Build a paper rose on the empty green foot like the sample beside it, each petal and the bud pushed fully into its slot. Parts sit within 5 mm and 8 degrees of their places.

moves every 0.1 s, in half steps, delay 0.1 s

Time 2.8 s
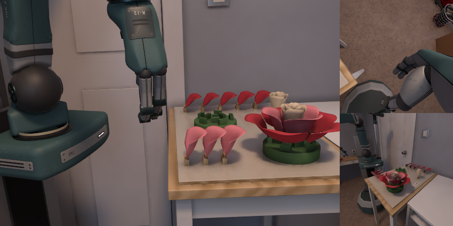C517 R485530365487581557520559421054t515512624i521582625m504582625e425453424

R455506431504512503500
R465504447
R479502467
R492500485
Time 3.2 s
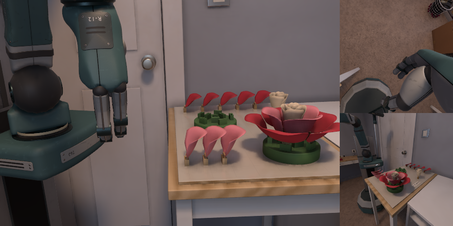C517 R477531352490580560513561422054t515512624i521582625m504582625e427455417

hold
hold
R500500500
B500500502
B500500509
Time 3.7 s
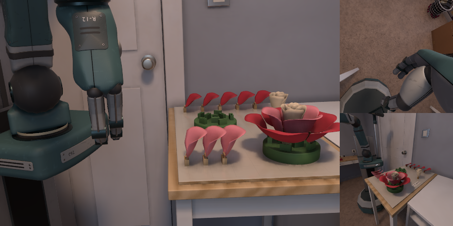C517 R476531351490580560513560421054t515512624i521582625m504582625e427455416

B500500518
B500500528
R502500502 B500500537
B500500546
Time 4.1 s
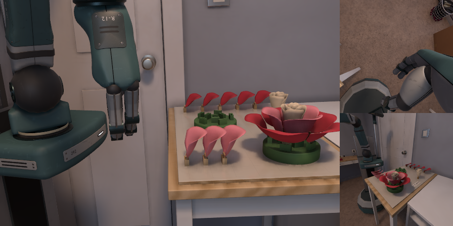C517 R481531356486580559518560422054t515512624i521582625m504582625e428455417

B500500554
B500500560
B500500567
B500500573
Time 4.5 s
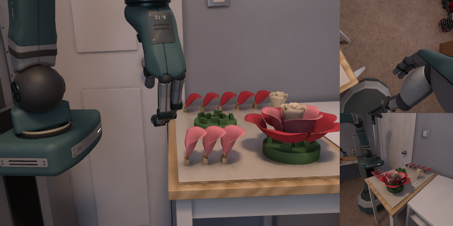C517 R493532369477580556530560426054t515512624i521582625m504582625e431455421

B500500577
R500500502 B500500581
B500500584
B500500587
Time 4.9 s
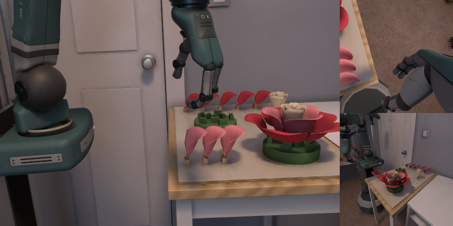C517 R506532391465580550546560435054t515512624i521582625m504582625e434455428

B500500586
R500500500500498500500 B500500587
B500500585
B500500583
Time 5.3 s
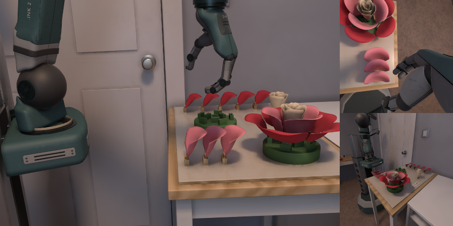C517 R514532418454580539561560448054t515512624i521582625m504582625e435455436

B500500580
B500500576
B500500570
R500500498 B500500563
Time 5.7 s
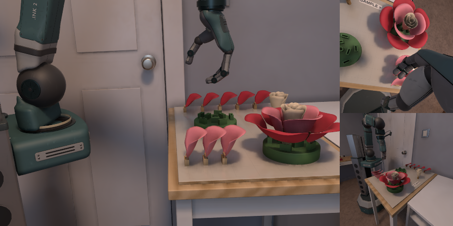C517 R515532444446580528571560463054t515512624i521582625m504582625e434455443

B500500557
B500500549
B500500541
B500500532
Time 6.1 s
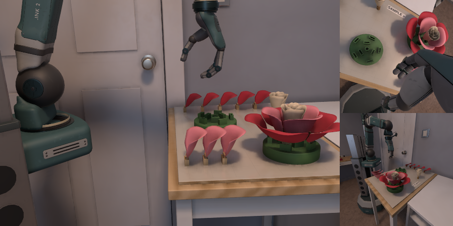C517 R513532461443580519576560475054t515512624i521582625m504582625e433455448

R500500498500502500500 B500500524
B500500514
R502500498 B502500508
B511500514
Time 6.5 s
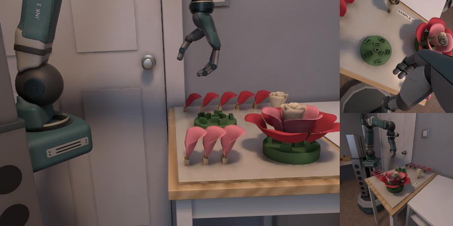C517 R511532468442580516577560479054t515512624i521582625m504582625e432455450

B527501530
R501502504 B542502549
R501502508 B552503560
B555503563
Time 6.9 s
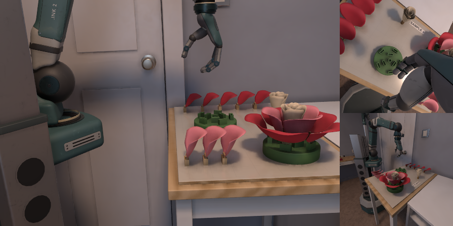C517 R515532488440580510579560487054t515512624i521582625m504582625e437455460

B551503558
B540502547
B525501529
R499498494
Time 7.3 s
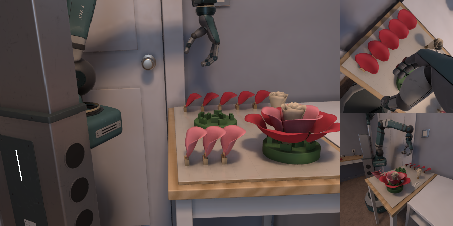C517 R518532520439580500580561499054t515512624i521582625m504582625e445455482

hold
hold
hold
hold
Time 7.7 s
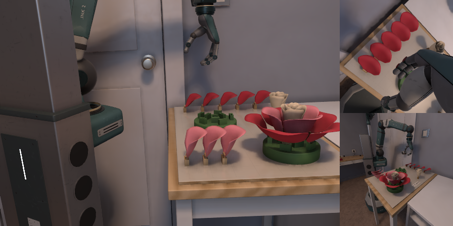C517 R518531521440580500580560500054t515512624i521582625m504582625e446455484

hold
R515504494t500504500i500496500m500497500
R534510489500500498500t500513500i500488500m500489500
R562518493503500496500i500488500m500489500
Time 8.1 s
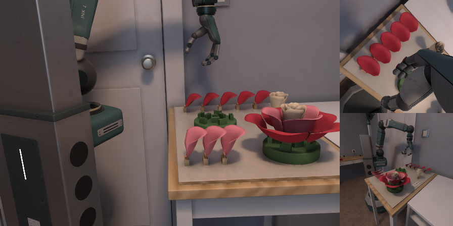C517 R520532520440580500580560500051t515514624i521580625m504580625e447455484

R581526502503500492500t500510500i500490500m500489500
R596534510503500490500t501502500i500498500m499500500
R601536513504500486500t500500501i500498500m500497500
R605538515504500484500t500498500m500499500
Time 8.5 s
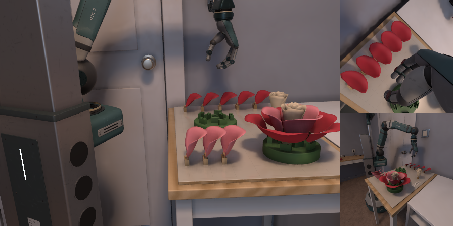C517 R537538521444583501583556501030t515525624i521569625m504571625e458459487

R603538517507500483500t500503499i500496499
R602540519507500483500t500502500i500498500m501500500
R602538521507502481500t500506499i500497499m500499499
R604540521507502481500t500499500i500501500m500499500
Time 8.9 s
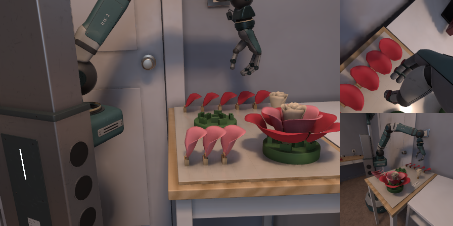C517 R558546524453588504588547503027t515526624i521566625m504569625e473467491

R604540521507500481500t500503500i500498500m500498500
R602542523505500480500t500499500i500501500m500501500
R600542522505500480500t501504500i500498500m500500499
R600544524505500482500t500498501i500502501m500500501
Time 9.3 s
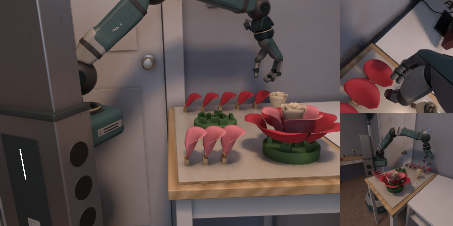C517 R580554529464593508593535504024t515528624i521565625m504568625e486478494

R600544524504500484500i500502501
R590542523504502488500
R576540519503502490500t500499500
R557534514
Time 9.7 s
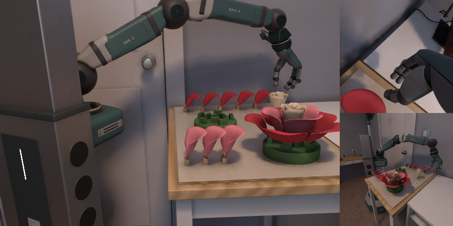C517 R599563533472596510596527504026t515526625i521567626m504568626e500496498

R539530510501500496500
R520518505
hold
hold
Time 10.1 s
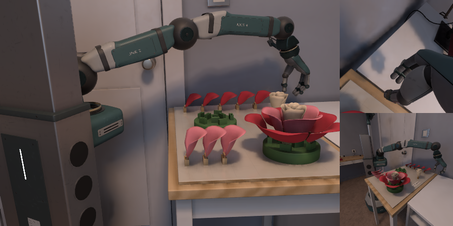C517 R606568535474596511597525504026t515526624i521567626m504568626e506512499

hold
R484494502499500506500
R465490505496500512500
R447490506493498521500
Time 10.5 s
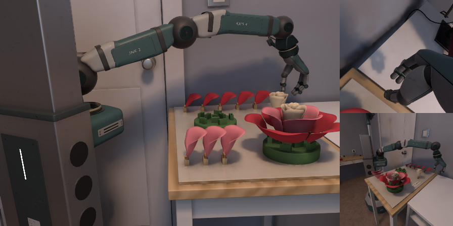C517 R604568535472596510596528504026t515526624i521567626m504568626e506511499

R438494507492498529500
R445506506492498529500
R459514506493500521500
R477512503496500512500
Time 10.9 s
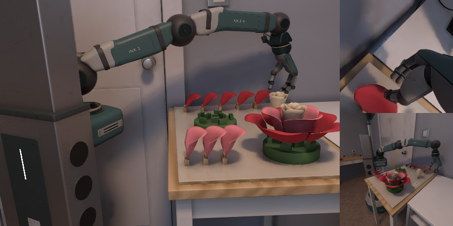C517 R592567536456590505590544503026t515526624i521567626m504567626e505510501

hold
hold
R498500500
hold
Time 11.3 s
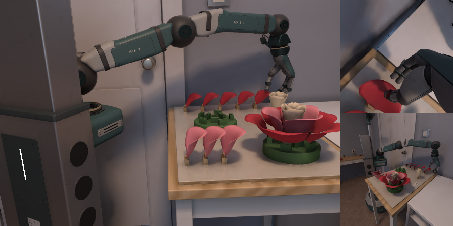C517 R591568536453588504588547503026t515526624i521567626m504567626e505511502

hold
R492510499497500506500t500505500i500494500m500494500
R484518500497500510500
R478522501496500512500t500505500i500493500m500494500
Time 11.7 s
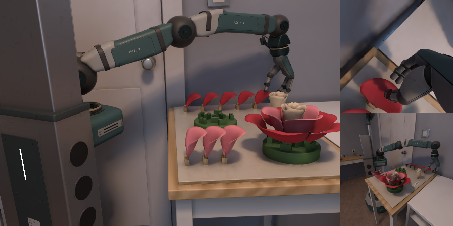C517 R589569536451587504587549502022t515528624i521565626m504565626e505511502

R476518501496500512500t500505500i500493500m500494500
R478516501496500512500t500504500i500493500m500494500
R484512500497500510500t500505500i500493499m500494499
R490506501t500503500i500493499m500494499
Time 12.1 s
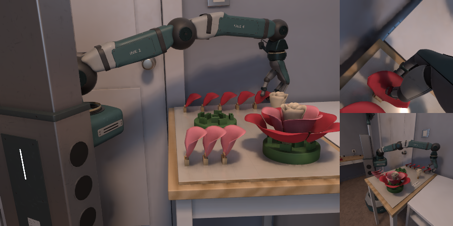C517 R584573536444583502583556501009t515533625i521557626m504557626e505512503

Rt500499500i500498500m500494500
Rt500503499i500498499m500500499
Rt501508497i500497498m500500499
Rt501512496i499495497m500500498
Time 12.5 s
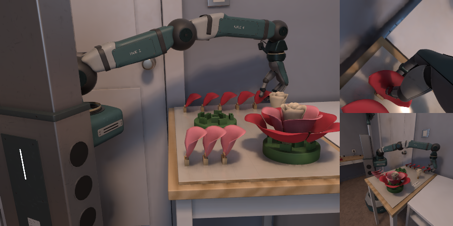C517 R584573536443582501582557501004t515534625i521553625m504553625e505513503

Rt501512496i499495498
R500500500500500500500t501510497
R502498500
R504490501500500498500
R508480499501500496500i500497499
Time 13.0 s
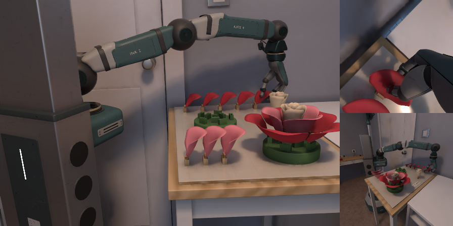C517 R583573536443582501582557501000t515537624i520551624m504552623e505513503

R510468499503500492500t501510497
R512460498503500490500
R510448489
R501442476m500499500
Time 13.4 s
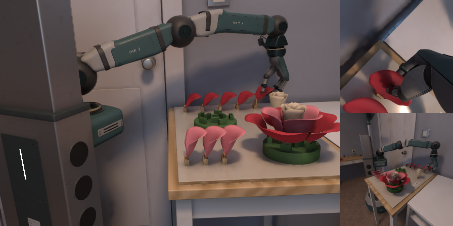C517 R585568536446584502584554501000t515538623i521551624m504552623e505510502

R483442453t501507498i500496499m500498500
R463448432497500504500
R449460418
R446474415497502506500
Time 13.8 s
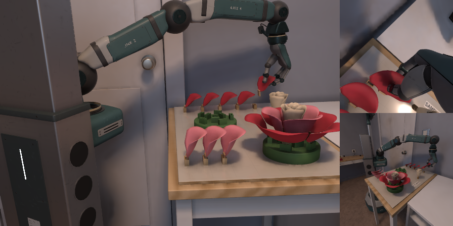C517 R582557528446584502584554501000t515539623i521551625m504552624e500497497

R442482415497502506500t501508498i499495498m500497499
R440490413497500506500
R440496415499500506500
R438500414
